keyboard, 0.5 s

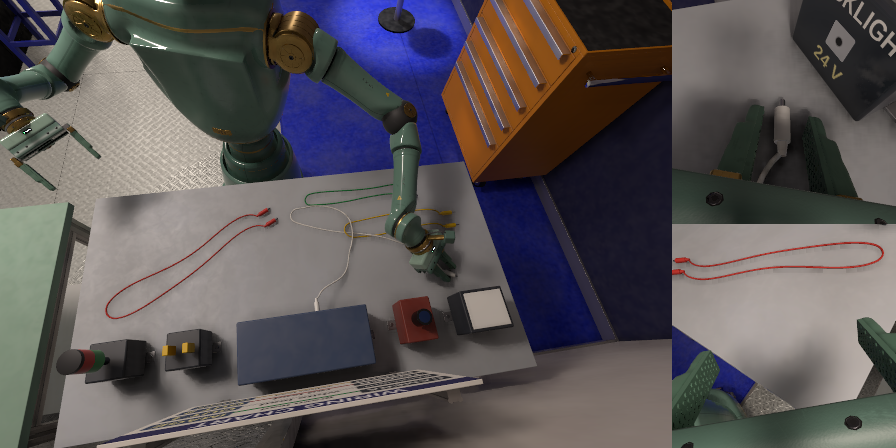R -609 669 415, 63 57 -53, -64 0 -77, 110. L 345 825 213, 71 57 -41, -50 0 -86, 32. Base. Camera 840, 4 92 39, 100 -4 0

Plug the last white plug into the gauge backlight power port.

L> r6 w1 x32
